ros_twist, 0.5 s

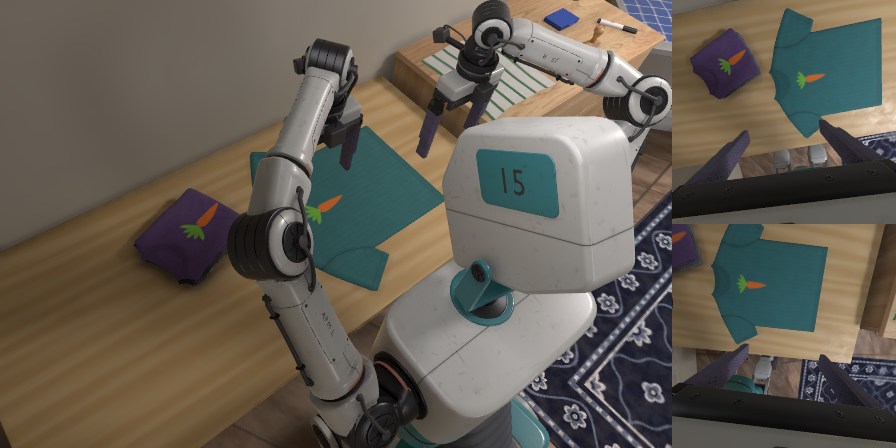R 375 -234 312, 0 0 -100, 0 -100 0, 128. L 440 50 299, 0 0 -100, 0 -100 0, 128. Base. Camera -36 455 1027, 41 -41 -81, -60 -80 10

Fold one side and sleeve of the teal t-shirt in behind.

right_twist: {linear: {x: 0.000, y: 0.000, z: 0.000}, angular: {x: 0.00, y: 0.00, z: 0.00}}
right_gripper: {position: 0.128}
left_twist: {linear: {x: 0.000, y: 0.000, z: 0.000}, angular: {x: 0.00, y: 0.00, z: 0.00}}
left_gripper: {position: 0.128}
cmd_vel: {linear: {x: 0.047, y: 0.000}, angular: {z: 0.003}}
